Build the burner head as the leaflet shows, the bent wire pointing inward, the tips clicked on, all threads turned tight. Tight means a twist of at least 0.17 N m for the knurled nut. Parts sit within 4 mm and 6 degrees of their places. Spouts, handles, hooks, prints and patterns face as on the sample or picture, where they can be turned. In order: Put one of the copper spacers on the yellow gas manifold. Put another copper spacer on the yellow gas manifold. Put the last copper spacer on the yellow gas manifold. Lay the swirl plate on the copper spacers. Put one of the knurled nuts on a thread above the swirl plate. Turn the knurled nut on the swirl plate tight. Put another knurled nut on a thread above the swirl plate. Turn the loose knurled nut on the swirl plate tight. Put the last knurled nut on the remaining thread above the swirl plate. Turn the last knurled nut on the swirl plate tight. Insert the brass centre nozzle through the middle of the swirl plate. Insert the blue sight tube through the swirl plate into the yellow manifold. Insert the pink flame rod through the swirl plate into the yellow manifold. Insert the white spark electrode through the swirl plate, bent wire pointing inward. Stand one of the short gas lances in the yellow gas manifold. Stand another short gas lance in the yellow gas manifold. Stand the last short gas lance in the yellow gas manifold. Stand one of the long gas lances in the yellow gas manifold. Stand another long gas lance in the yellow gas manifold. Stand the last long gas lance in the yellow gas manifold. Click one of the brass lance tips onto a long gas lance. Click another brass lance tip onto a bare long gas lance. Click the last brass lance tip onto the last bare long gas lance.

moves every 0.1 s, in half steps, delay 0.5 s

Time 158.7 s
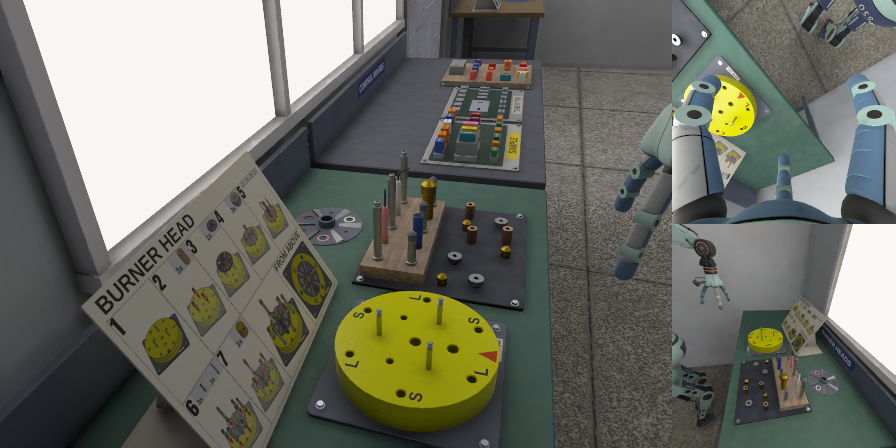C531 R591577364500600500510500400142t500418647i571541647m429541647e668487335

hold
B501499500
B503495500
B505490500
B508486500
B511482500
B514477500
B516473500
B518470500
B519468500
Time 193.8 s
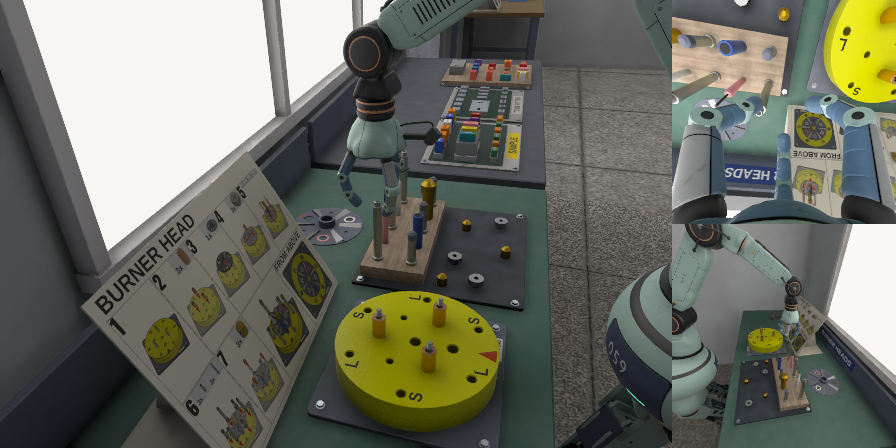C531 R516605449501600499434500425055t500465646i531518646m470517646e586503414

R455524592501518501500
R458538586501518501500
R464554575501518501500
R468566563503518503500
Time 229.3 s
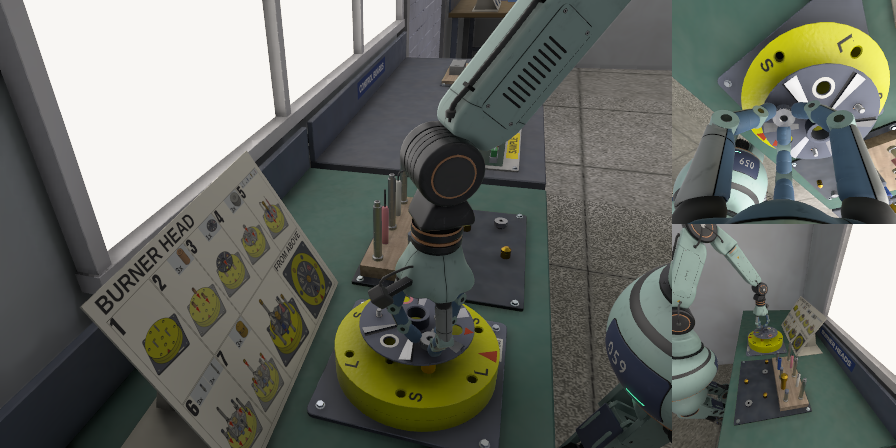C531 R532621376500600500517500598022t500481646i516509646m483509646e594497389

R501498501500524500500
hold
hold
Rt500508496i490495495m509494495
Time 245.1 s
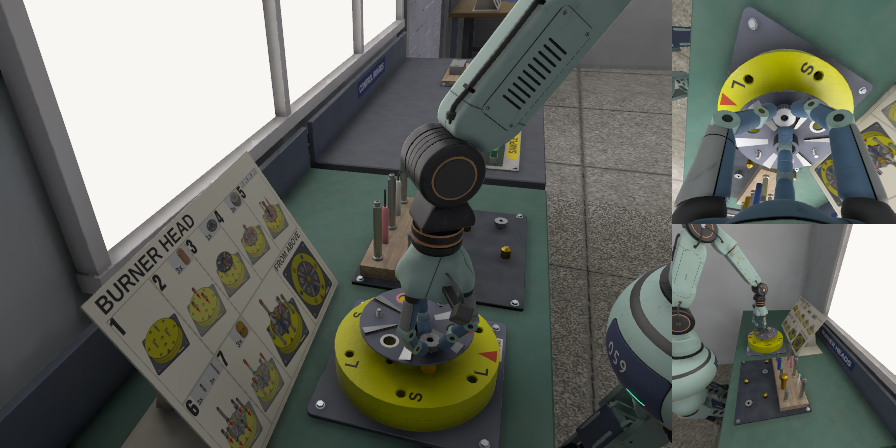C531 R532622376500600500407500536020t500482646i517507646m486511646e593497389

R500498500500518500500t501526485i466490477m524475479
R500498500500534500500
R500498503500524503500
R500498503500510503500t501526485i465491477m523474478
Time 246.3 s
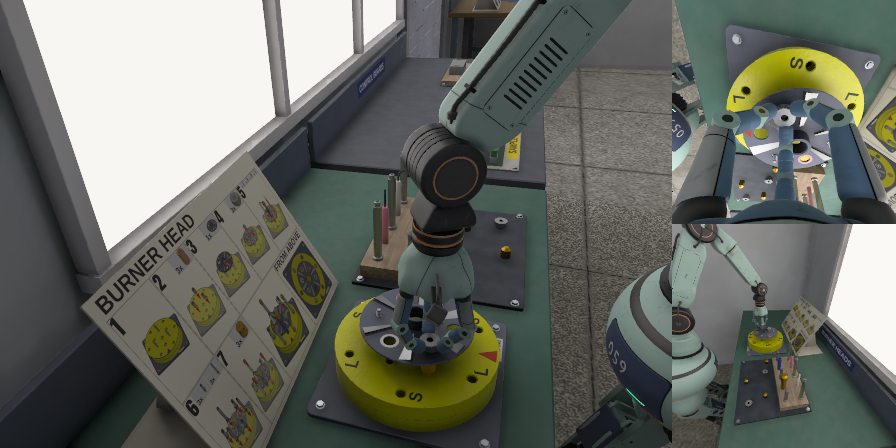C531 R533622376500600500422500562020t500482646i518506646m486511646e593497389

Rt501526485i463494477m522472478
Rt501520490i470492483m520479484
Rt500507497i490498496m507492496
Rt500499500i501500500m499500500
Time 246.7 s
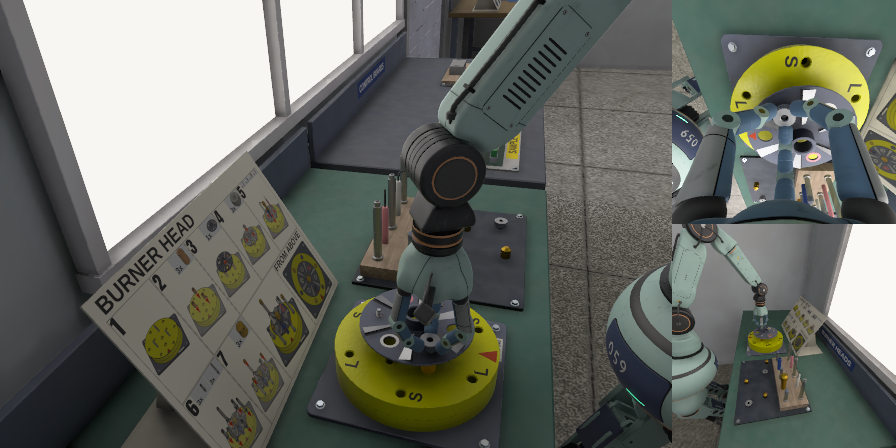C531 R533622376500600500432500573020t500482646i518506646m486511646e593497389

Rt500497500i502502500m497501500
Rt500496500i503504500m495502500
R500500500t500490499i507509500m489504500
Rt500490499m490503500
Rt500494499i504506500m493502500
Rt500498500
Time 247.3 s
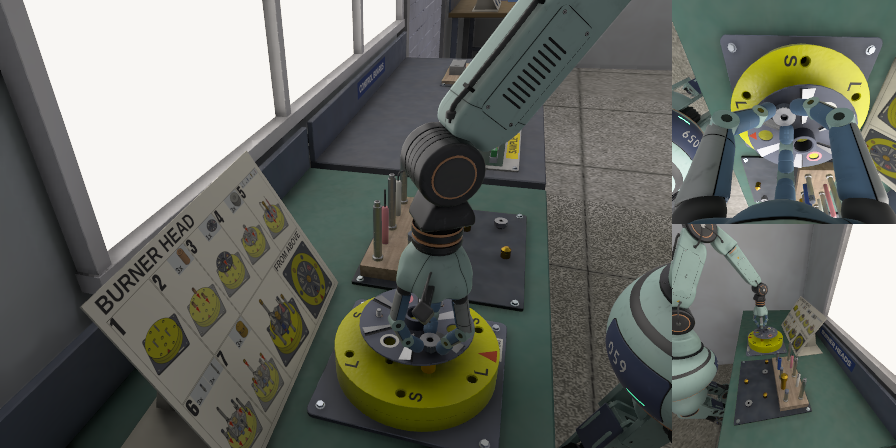C531 R532622377500600500432500574025t500479647i520506646m485512646e593497389

hold
R500498500
R501486504500492500500m500499500
R502472511500480500500t500501500
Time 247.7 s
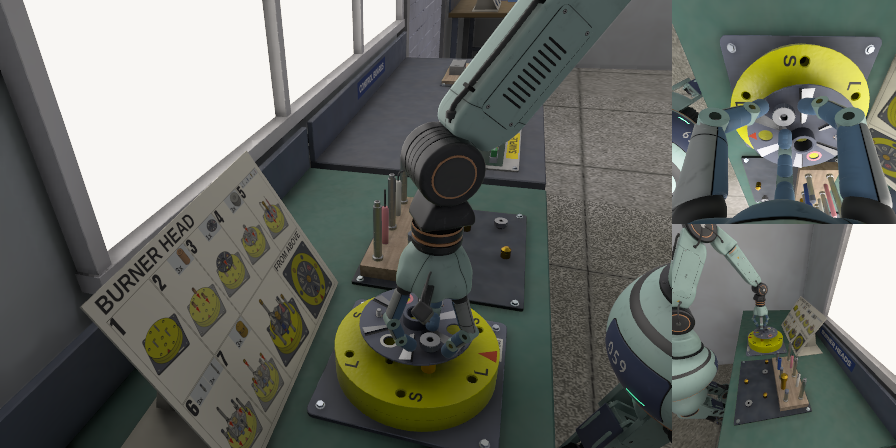C531 R532622377500600500433500574044t500470646i526515646m474515646e593497389

R513468537500460500500
R522472567500440500500
R528488589501426499500
R529502599501420499500
R528512597501420499500
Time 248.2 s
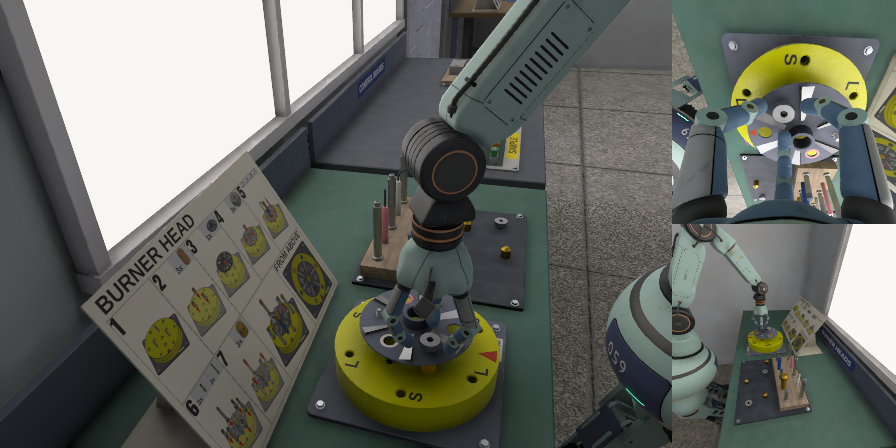C531 R533619378500600500428500569044t500470646i526515646m474515646e596496389

R529516599503420500500
R529520599503420500500
R531522600501418499500
R528524597501420499500
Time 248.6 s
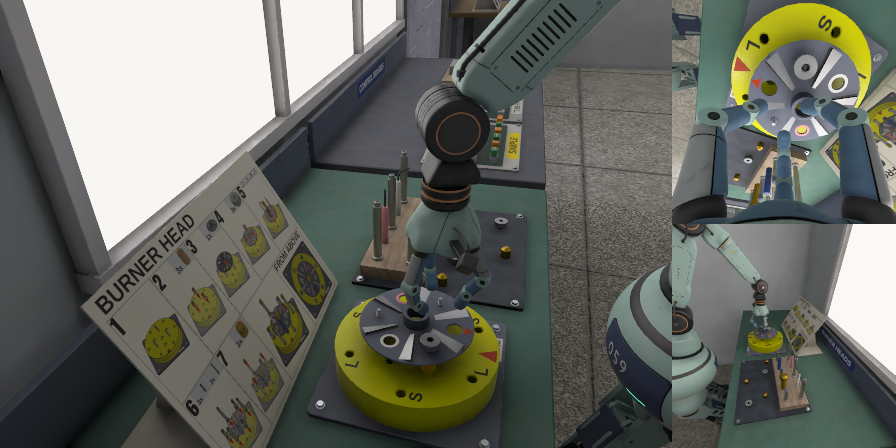C531 R538616395500600499403500525043t500471646i526515646m474515646e602493395

R528526597503422500500
R530528596503422500500
R527528590503424500500
R526532589501424499500
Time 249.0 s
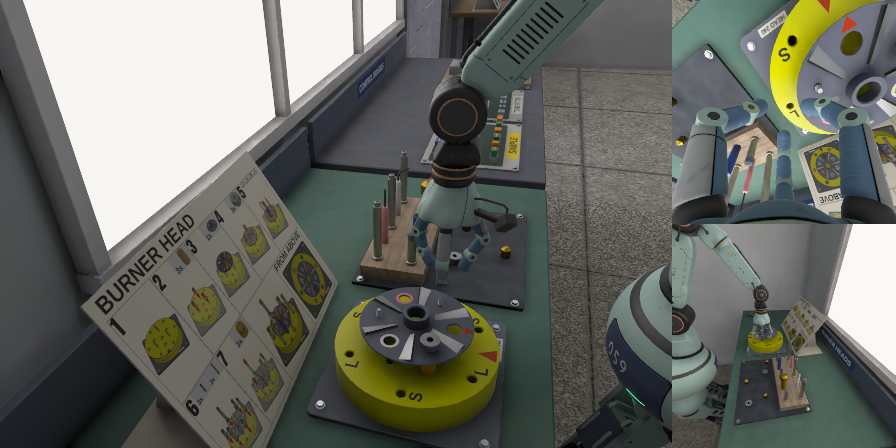C531 R545619417500600499406499465043t500471646i526515646m474515646e602493400

R526538586501426499500
R520546574503430500500
R518550563503436500500
R512544539503454500500
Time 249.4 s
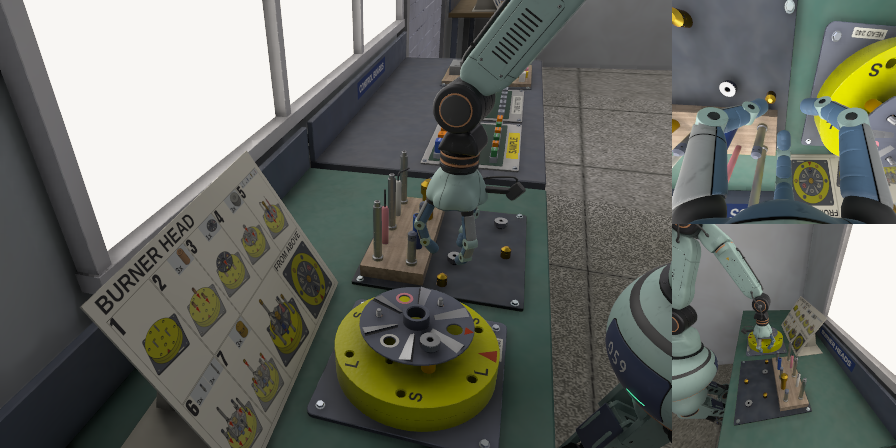C531 R551625437499600499441499419043t500471646i526515646m474515646e599495408

R505534517503468500500
R501518504501484499500
hold
hold
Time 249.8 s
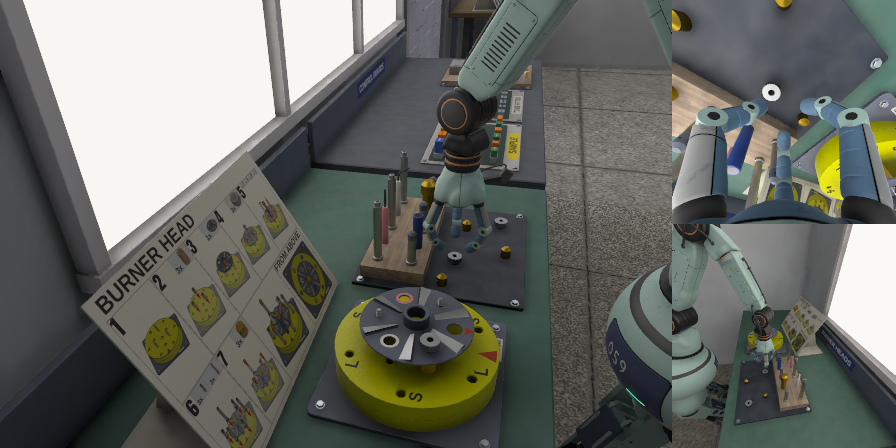C531 R556634454500600499489499401043t500471646i526515646m474515646e593500419

hold
R500510500
R499520499
R499524499
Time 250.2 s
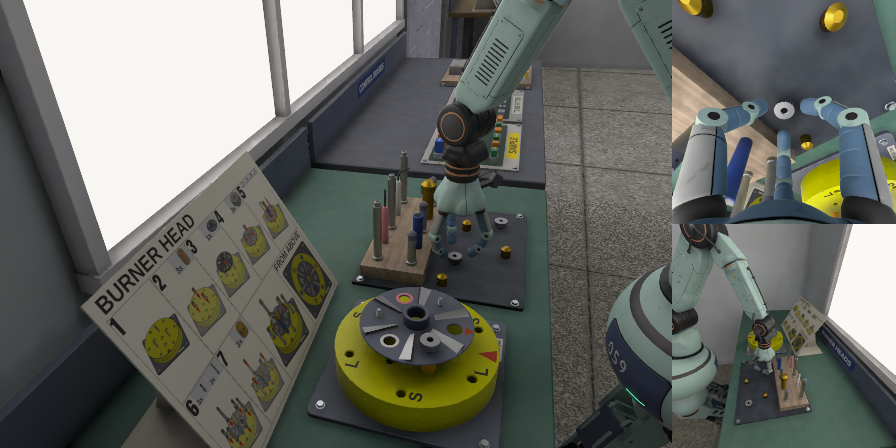C531 R557639456500600500504500400043t500471646i526515646m474515646e590503422

R500520500
hold
R500502500
hold
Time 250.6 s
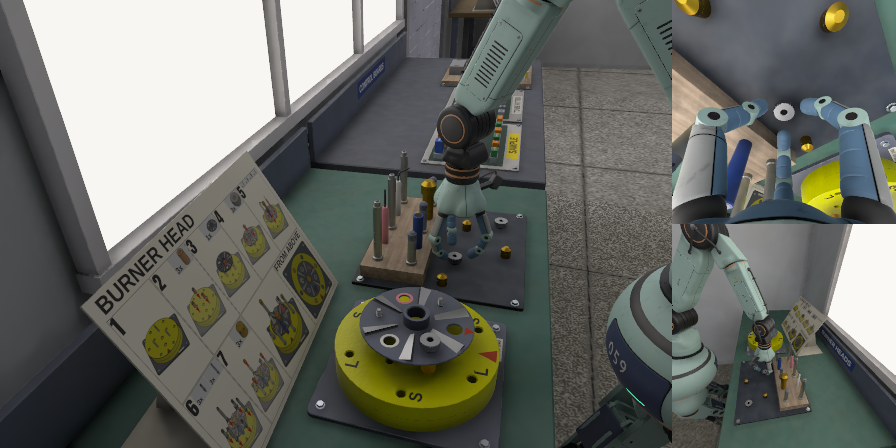C531 R557641456500600500504500400043t500471646i526515646m474515646e589504423

hold
Rt500504500i496498500m503498500
hold
Rt500504500m503498500
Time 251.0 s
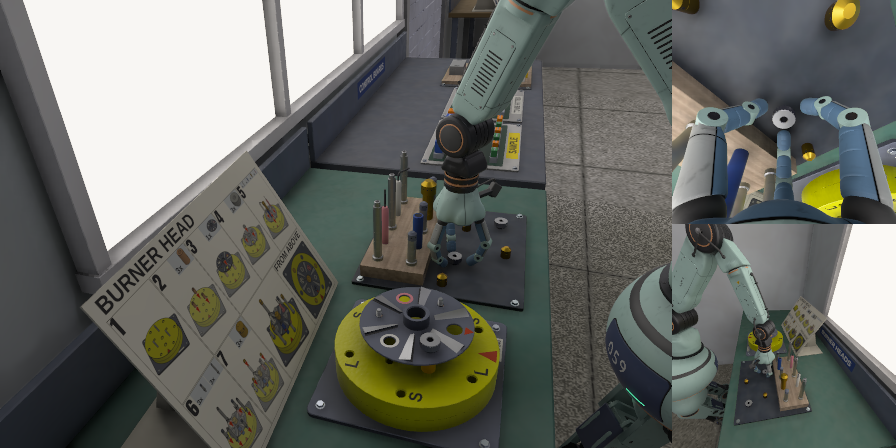C531 R557644456500600500504500400043t500471646i526515646m474515646e588505424

Rt500504500i496498500m503498500
Rt500504500i496498500m503498500
Rt500504500i496498500m503498500
Rt500504500i496498500m503498500
Rt500504500i496498500m504498500
Rt500504500i496498500
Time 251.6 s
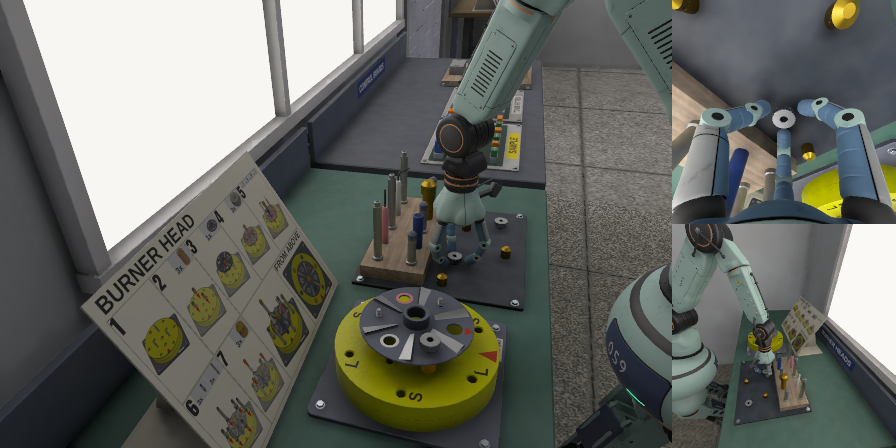C531 R557644456500600500504500400036t500475646i522513646m477513646e588505424

Rt500499500i500499500m504498500
Rt500502499i497498498m503499499
Rt500506497i492495496m508496496
Rt500510496i487493494m510494495
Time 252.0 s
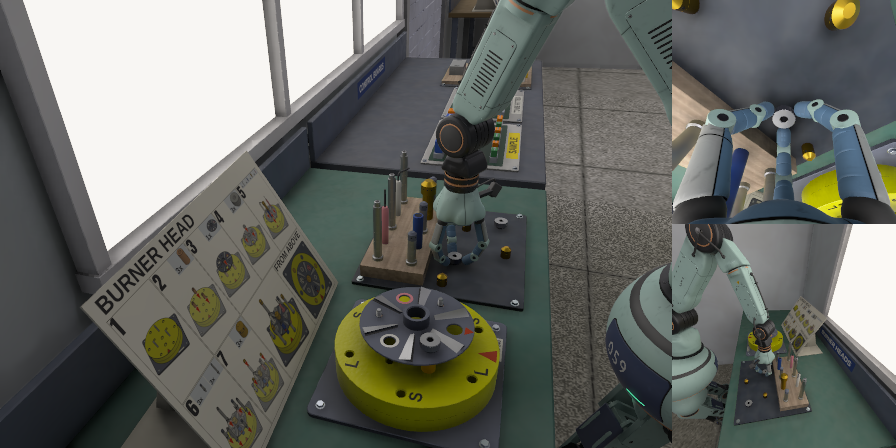C531 R557644456500600500504500400025t500480646i518511647m481510646e588505424

Rm510494495
R500492500500496500500
R499476499500492500500i489494495
R492454488500482500500
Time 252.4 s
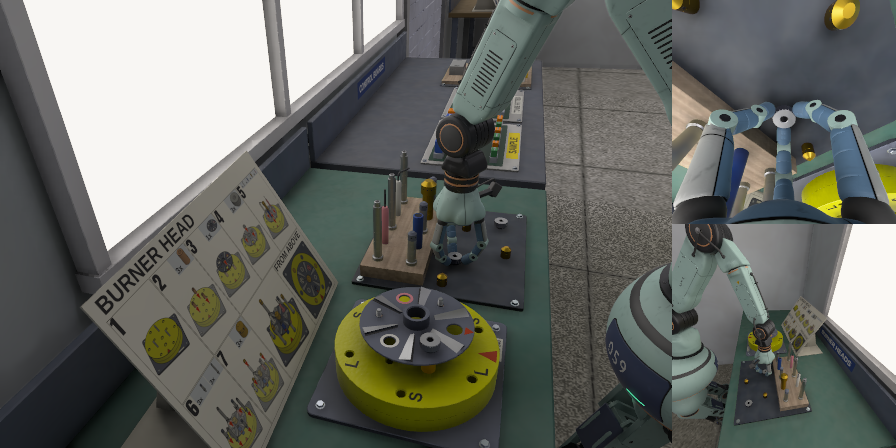C531 R557644456500600500504500400024t500481646i517510646m483510646e588505424

R482432473500468500500t500509496i489493494m511494494
R470426451500458500500t500510496i488492494m512494494
R460434434500454500500
R450448423500452500500
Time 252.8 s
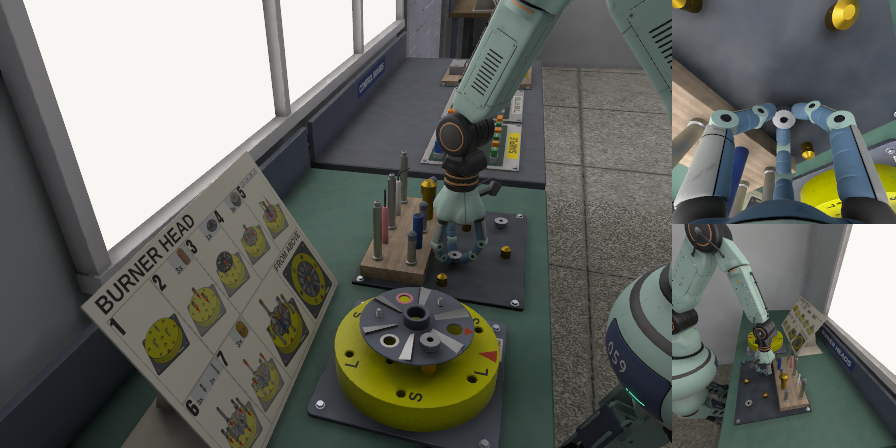C531 R557640455500600500508500400022t500481646i516510646m483509646e589504423

R443456416500450500500i487493493
R443466413499452499500
R442472412497452500500
R443476413499452501500
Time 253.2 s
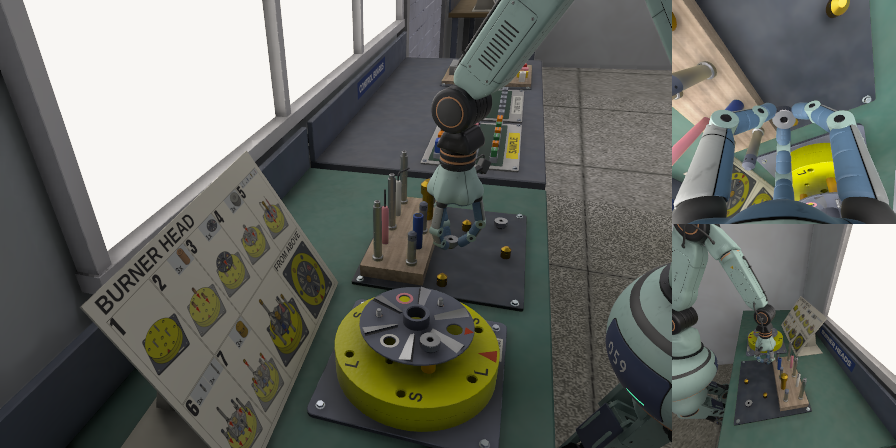C531 R551627446500600500534500406022t500482646i516509646m483509646e596497412

R443478410499450501500
R443482413497452500500
R442486415497454500500
R445492418500456500500
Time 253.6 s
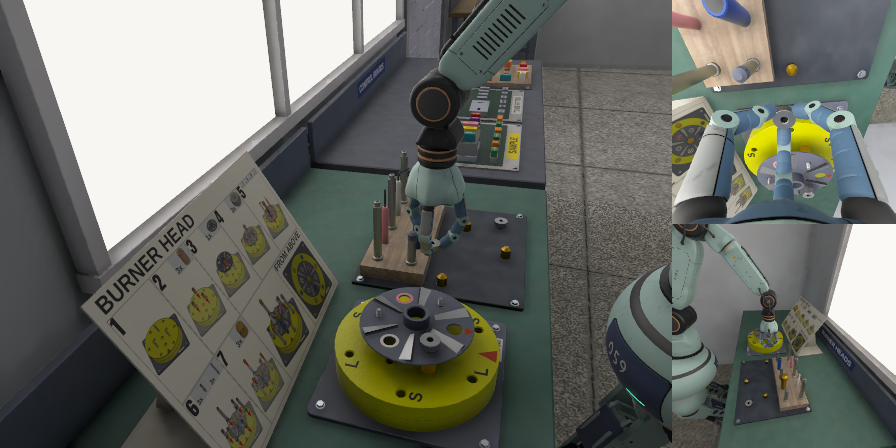C531 R538619427500600501566500425022t500482646i516510646m483509646e597495404

R449500422500458500500
R460510436499466501500
R476520462499476501500
R489520483499486501500
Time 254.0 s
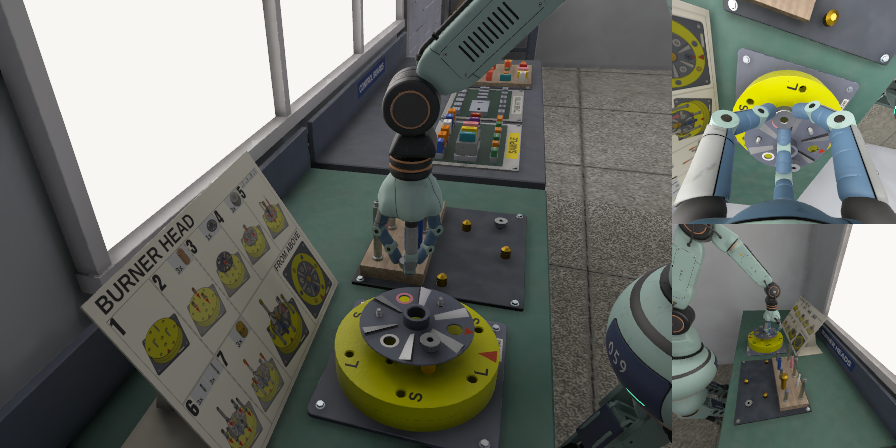C531 R526615408500600500589500453022t500482646i516510646m483509646e593497398

hold
R499502499
hold
hold
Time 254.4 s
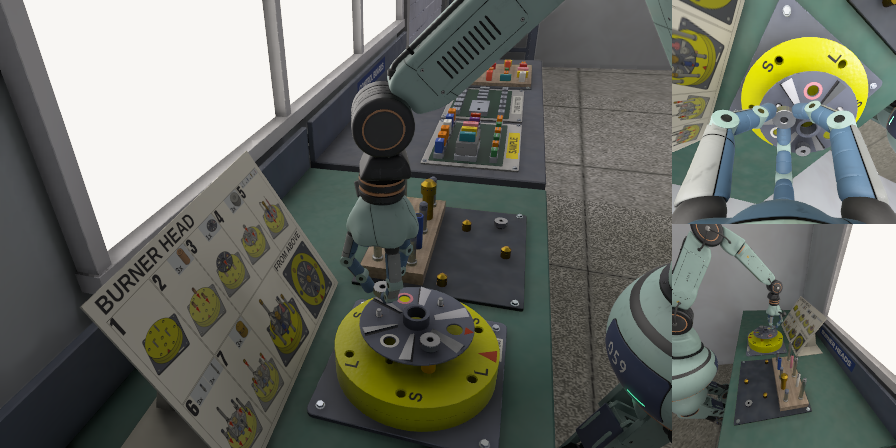C531 R517617395500600501598500478022t500482646i516510646m483509646e586500394

R500504500
R500508500
R500510500
R500510500
R500512500i488492494m511493494
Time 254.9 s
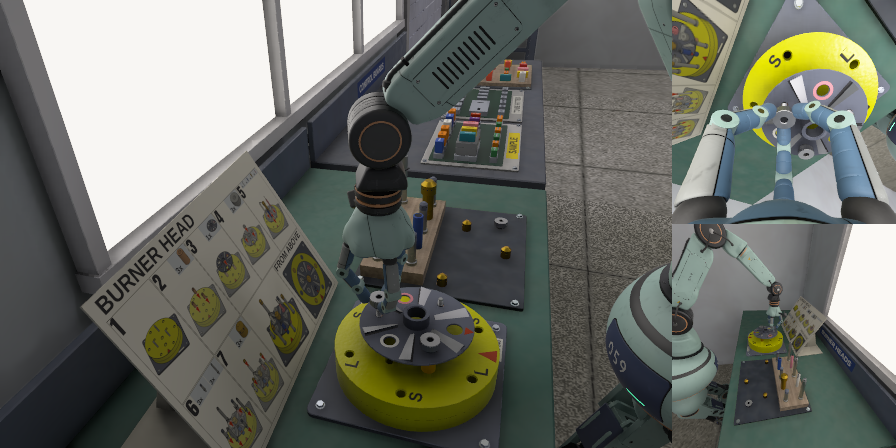C531 R516618394500600500598500480022t500482646i516510646m483509646e586501394

R500512500500506500500
R500508500500548500500
R500502500500594500500
R500502500499616501500
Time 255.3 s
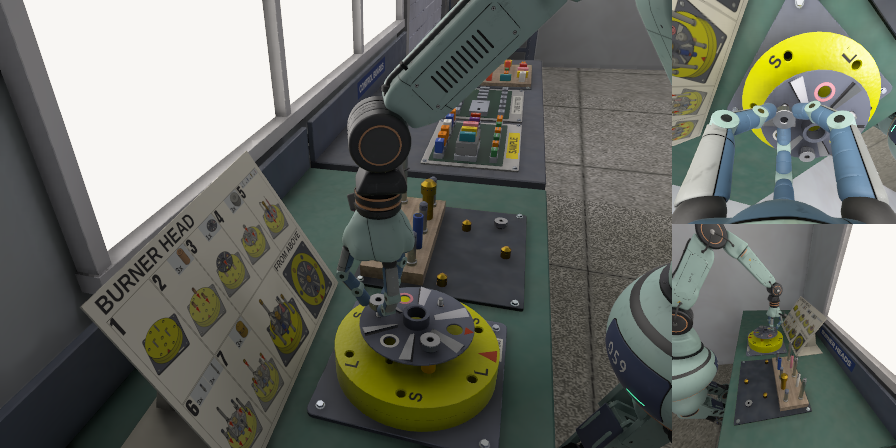C531 R516620394500600500598500480022t500482646i516510646m483509646e584502394

R500502500499616501500
R500502500499616499500
R500502500499616499500
R500502500500618500500
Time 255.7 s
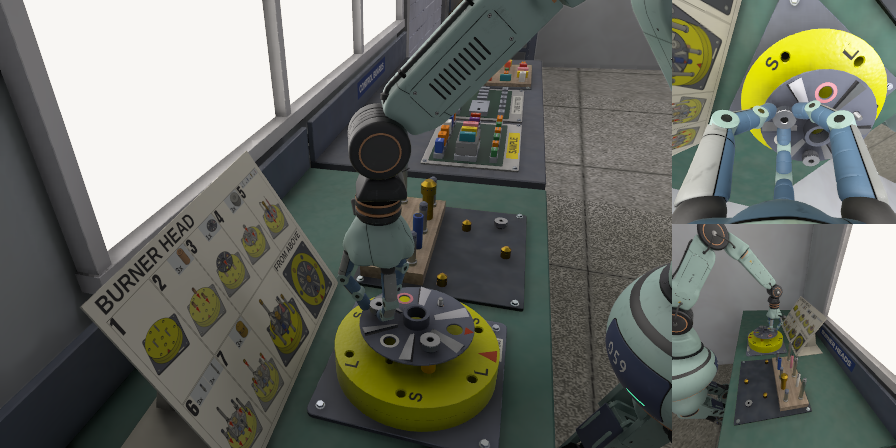C531 R516622394500600500590500456022t500482646i516509646m483510646e584502394

R500502500500616500500
R500502500499620501500
R500502500499620501500
R499502501500616500500
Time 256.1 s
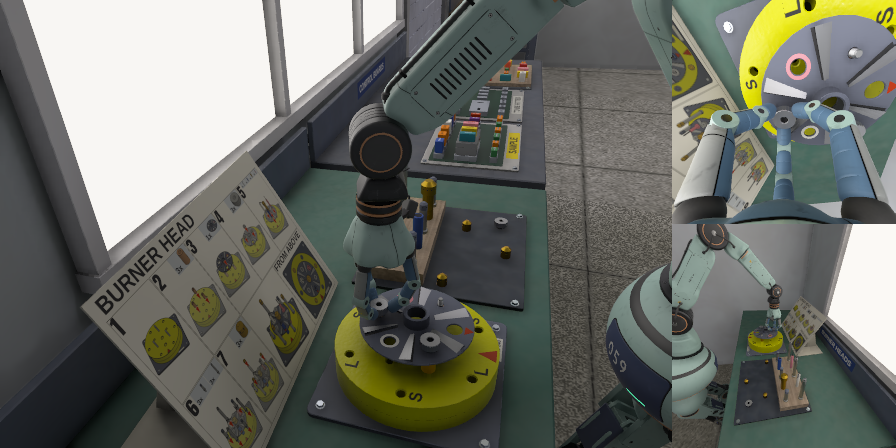C531 R516622394500600500523500403022t500482646i517509646m483509646e584502394

R499502501500618500500
R500502500500620500500
R500502500499618501500t500510495i487493493m510492494
R499502501499620501500
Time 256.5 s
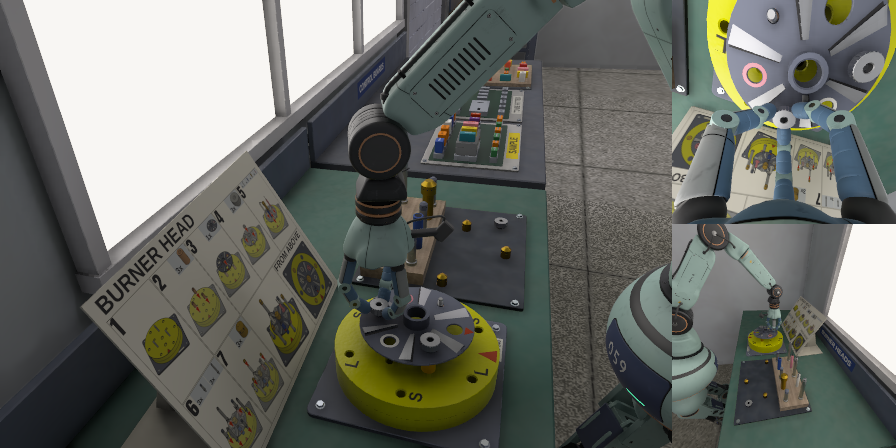C531 R516622394500600500440500420022t500482646i517509646m483509646e584502394

R499500501500618500500
R499500501500618500500
R500502500500616500500
R501500501499616501500
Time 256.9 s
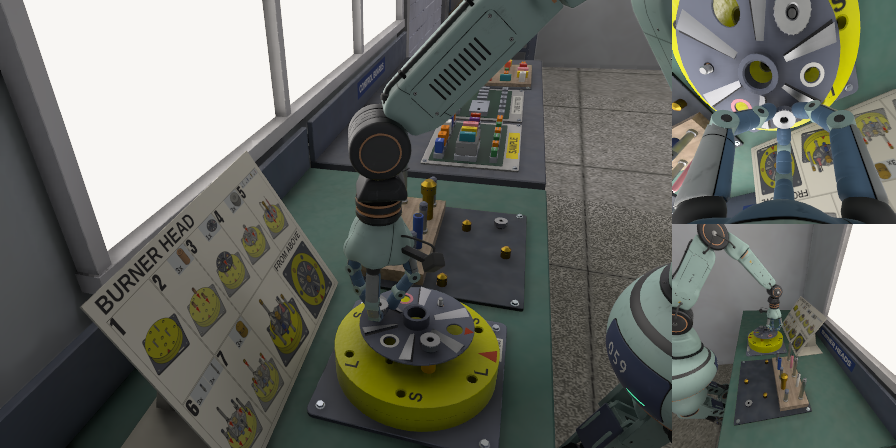C531 R516622394500600500400500496022t500482646i517509646m483509646e584502394

R501500501499618501500
R501502501500620500500
R500500500500618500500
R500500500500616500500
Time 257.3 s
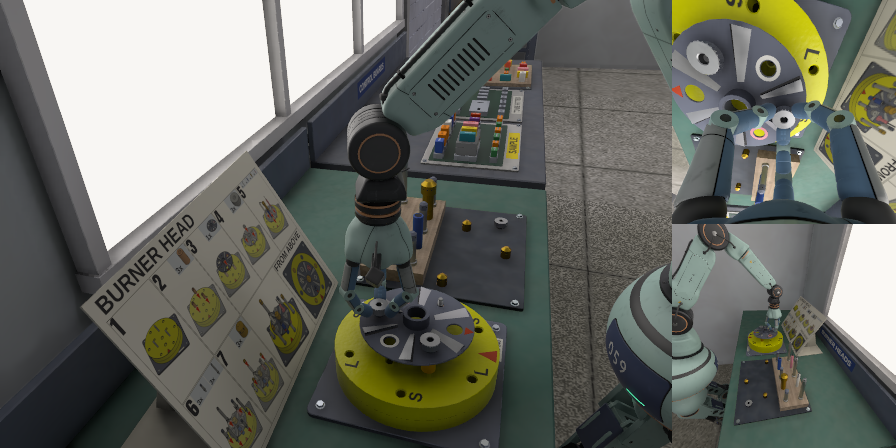C531 R516622394500600500443500582022t500481646i516509646m483509645e583502394

R500500500500620500500
R500500500500620500500
R500500500500610500500
R500500500500568500500
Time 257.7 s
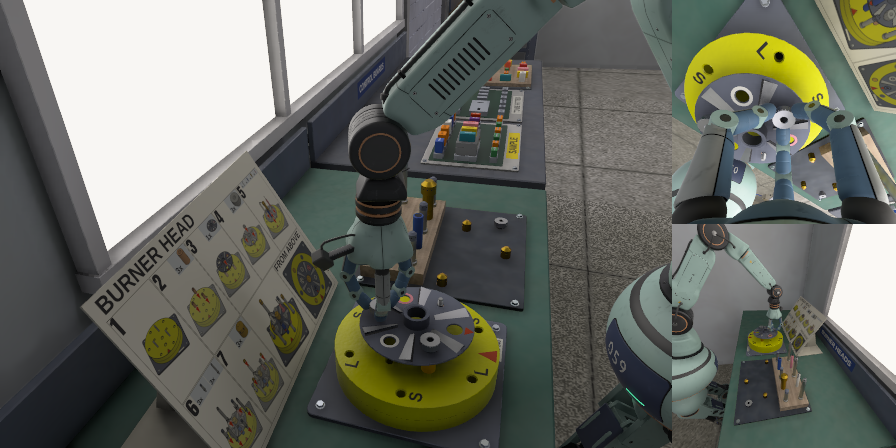C531 R516622394500600500516500599022t500481646i516509646m483509645e584502394

R500500500500524500500
hold
hold
R500502500500500500500t500508497i491495496m508495497
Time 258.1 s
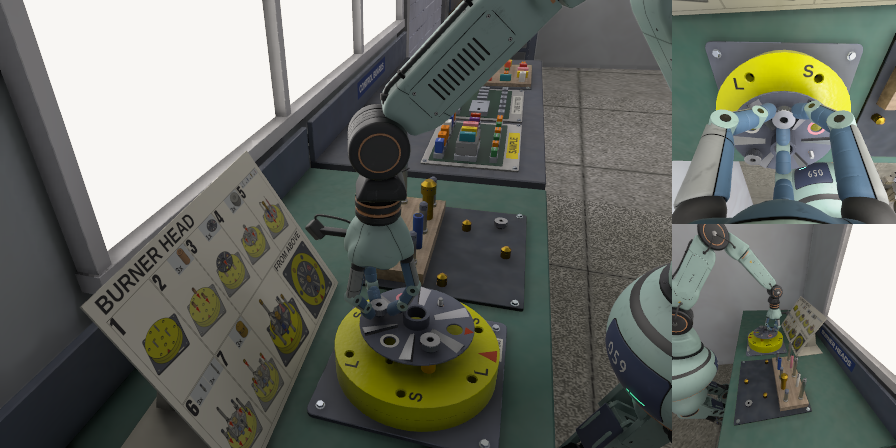C531 R516622394500600500586500551022t500481646i516509646m483509645e584502394

Rt500503499i497498499m503498499
Rt500499500i501500500m499500500
Rt500497500i503501500m497501500
Rt500497500i503502500m497502500
